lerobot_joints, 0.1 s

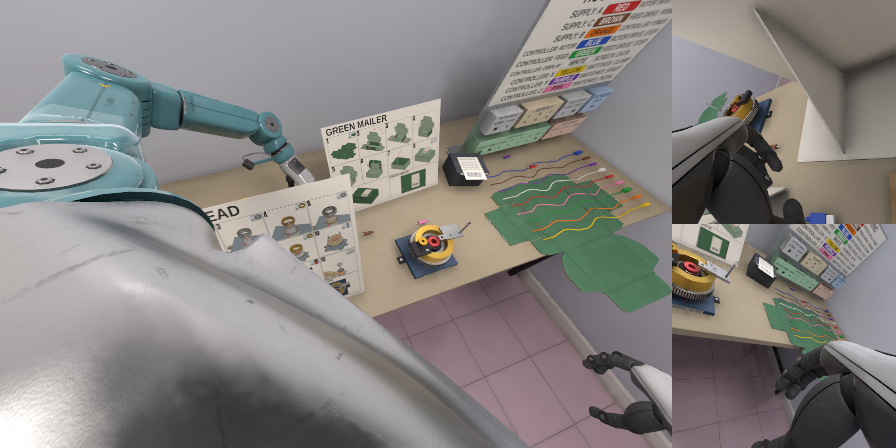R joints 12 90 -44 135 28 -42 62, 339 -331 198, 0 0 -100, 98 17 0, 57, tips 15 10 124, 24 82 125, 7 83 125. L joints 70 74 -104 85 134 -49 -100, 363 394 124, 1 0 -100, -13 99 0, 21, tips 16 -22 107, 17 -72 108, 6 -44 74. Torso joints 433. Base. Head 39 58. Camera 86 43 675, 41 33 -85, 63 -78 0
{"right_j1.pos": 11.8, "right_j2.pos": 89.9, "right_j3.pos": -43.7, "right_j4.pos": 135.2, "right_j5.pos": 28.2, "right_j6.pos": -42.4, "right_j7.pos": 62.4, "right_grip.pos": 59, "right_thumb_x.pos": 15.3, "right_thumb_y.pos": 10.5, "right_thumb_z.pos": 124.4, "right_index_x.pos": 23.5, "right_index_y.pos": 82.2, "right_index_z.pos": 125.3, "right_middle_x.pos": 6.6, "right_middle_y.pos": 82.6, "right_middle_z.pos": 125.4, "left_j1.pos": 70.1, "left_j2.pos": 74.0, "left_j3.pos": -103.8, "left_j4.pos": 85.1, "left_j5.pos": 133.5, "left_j6.pos": -49.4, "left_j7.pos": -99.9, "left_grip.pos": 22, "left_thumb_x.pos": 16.4, "left_thumb_y.pos": -21.9, "left_thumb_z.pos": 106.8, "left_index_x.pos": 16.7, "left_index_y.pos": -72.0, "left_index_z.pos": 107.8, "left_middle_x.pos": 6.4, "left_middle_y.pos": -43.7, "left_middle_z.pos": 73.9, "t1.pos": 432.8, "forward.pos": 0.0, "left.pos": 0.0, "turn_left.pos": 0.0, "pan.pos": 39.0, "tilt.pos": 58.3}

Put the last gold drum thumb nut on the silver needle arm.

{"right_j1.pos": 11.8, "right_j2.pos": 89.9, "right_j3.pos": -43.7, "right_j4.pos": 135.2, "right_j5.pos": 28.2, "right_j6.pos": -42.5, "right_j7.pos": 62.4, "right_grip.pos": 59, "right_thumb_x.pos": 15.2, "right_thumb_y.pos": 9.9, "right_thumb_z.pos": 124.4, "right_index_x.pos": 23.5, "right_index_y.pos": 82.4, "right_index_z.pos": 125.3, "right_middle_x.pos": 6.6, "right_middle_y.pos": 82.6, "right_middle_z.pos": 125.4, "left_j1.pos": 63.9, "left_j2.pos": 72.8, "left_j3.pos": -103.1, "left_j4.pos": 77.8, "left_j5.pos": 136.4, "left_j6.pos": -55.1, "left_j7.pos": -115.4, "left_grip.pos": 22, "left_thumb_x.pos": 16.4, "left_thumb_y.pos": -21.9, "left_thumb_z.pos": 106.7, "left_index_x.pos": 16.5, "left_index_y.pos": -72.5, "left_index_z.pos": 107.5, "left_middle_x.pos": 6.4, "left_middle_y.pos": -43.7, "left_middle_z.pos": 74.0, "t1.pos": 432.8, "forward.pos": 0.2, "left.pos": -0.2, "turn_left.pos": 0.0, "pan.pos": 39.0, "tilt.pos": 58.2}
